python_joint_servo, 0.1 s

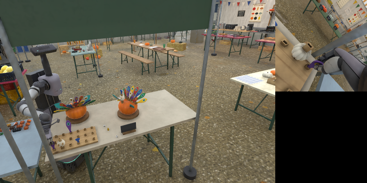R joints 63 69 115 70 -128 -62 54, 555 -503 92, 0 0 -100, 70 -72 0, 3, tips 13 30 105, 20 45 106, 6 45 106, -9 34 56. Torso joints 766. Base. Camera 1556 -1067 936, -38 82 -43, 91 40 -5
arm.servo_j([1.096, 1.198, 2.011, 1.222, -2.232, -1.079, 0.936])
arm.gripper.move(0.003)
arm.move_thumb(0.013, 0.030, 0.105)
arm.move_index(0.020, 0.045, 0.106)
arm.move_middle(0.006, 0.045, 0.106)
arm.move_ring(-0.009, 0.034, 0.056)
torso.move(0.766)
base.move(0.000, 0.000, 0.000)

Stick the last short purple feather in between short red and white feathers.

arm.servo_j([1.096, 1.198, 2.011, 1.223, -2.233, -1.081, 0.936])
arm.gripper.move(0.000)
arm.move_thumb(0.016, 0.056, 0.092)
arm.move_index(0.017, 0.032, 0.100)
arm.move_middle(0.005, 0.036, 0.100)
arm.move_ring(-0.009, 0.034, 0.054)
